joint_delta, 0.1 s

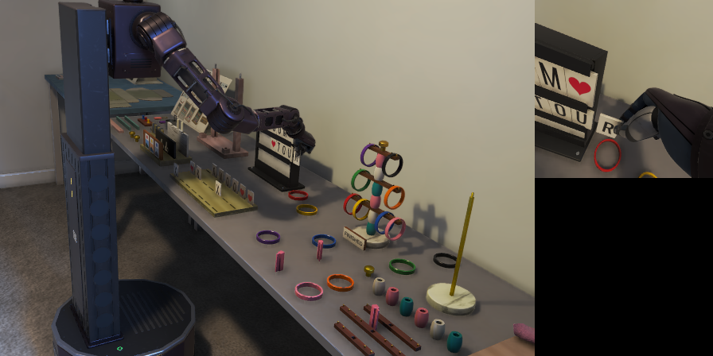R joints 28 37 -33 77 45 -44 32, 576 -216 151, 6 36 -93, 99 -14 1, 0, tips 13 33 105, 14 45 105, 6 37 55, -9 35 49, -18 34 45. Torso joints 784. Base. Camera -499 -1739 738, 49 80 -35, 86 -51 6

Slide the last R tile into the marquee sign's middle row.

R498496500505487501509501t501507498i501493497m500499500r500499501l500499501 B500500500
